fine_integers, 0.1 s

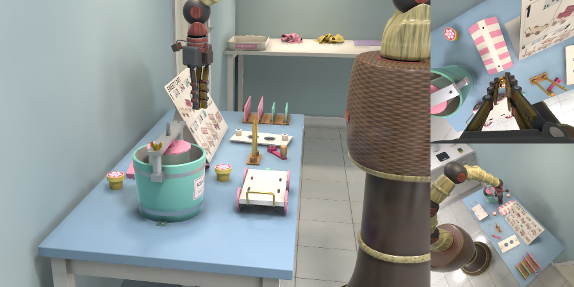R 671 31 241, 0 0 -100, -50 -87 0, 14. Base. Camera 543 1639 662, 4 -94 -33, -100 -5 0
67084,3070,24137,30310,-8071,-8,1404,0,0,0

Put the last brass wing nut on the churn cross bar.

68485,8395,25753,31134,-4354,-44,0,-2,-9,1
